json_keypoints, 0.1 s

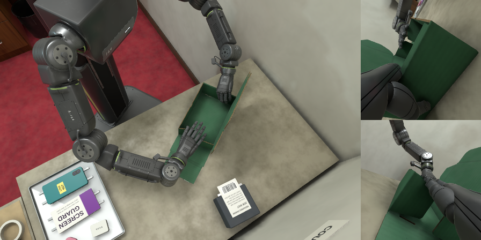R 495 -128 16, -8 59 -80, 13 80 58, 23, tips 39 89 62, 23 120 81, 4 129 86, -15 122 82, -34 102 73. L 543 111 26, 35 -13 -93, -4 99 -16, 4, tips 12 -30 103, 14 -46 104, 4 -48 103, -10 -50 101, -23 -51 92. Base. Camera 597 -437 950, -17 36 -92, 88 48 3
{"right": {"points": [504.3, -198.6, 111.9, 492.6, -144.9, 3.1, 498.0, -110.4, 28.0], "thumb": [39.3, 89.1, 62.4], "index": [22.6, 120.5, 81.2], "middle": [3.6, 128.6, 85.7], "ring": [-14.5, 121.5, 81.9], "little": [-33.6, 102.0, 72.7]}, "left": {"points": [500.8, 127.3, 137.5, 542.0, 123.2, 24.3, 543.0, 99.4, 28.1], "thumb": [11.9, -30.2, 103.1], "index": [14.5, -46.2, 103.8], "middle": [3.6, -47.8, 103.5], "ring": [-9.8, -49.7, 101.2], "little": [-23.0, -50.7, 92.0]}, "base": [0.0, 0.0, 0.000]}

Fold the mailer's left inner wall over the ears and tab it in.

{"right": {"points": [506.8, -197.6, 103.3, 491.7, -146.3, -6.6, 498.3, -109.0, 19.6], "thumb": [41.2, 86.6, 65.7], "index": [22.5, 120.6, 81.0], "middle": [3.6, 128.7, 85.5], "ring": [-14.4, 121.7, 81.8], "little": [-36.6, 98.8, 75.9]}, "left": {"points": [500.8, 126.4, 128.6, 542.7, 119.5, 16.0, 543.5, 99.8, 19.2], "thumb": [16.2, -58.7, 88.8], "index": [16.3, -33.8, 98.4], "middle": [3.8, -42.8, 101.2], "ring": [-10.5, -48.5, 100.9], "little": [-22.0, -48.3, 91.4]}}
